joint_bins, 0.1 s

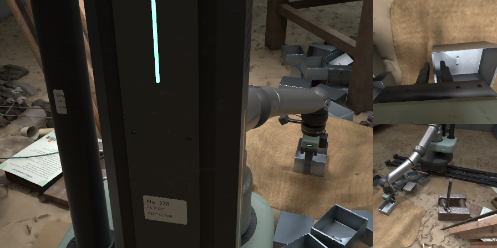R joints -2 111 -87 34 -80 -71 -119, 695 -190 93, 0 0 -100, 100 -10 0, 24. Torso joints 28. Base. Camera -545 -113 951, 84 20 -51, 23 -97 -2

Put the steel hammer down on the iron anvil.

124 125 129 137 128 125 123 56 128 128 128 128
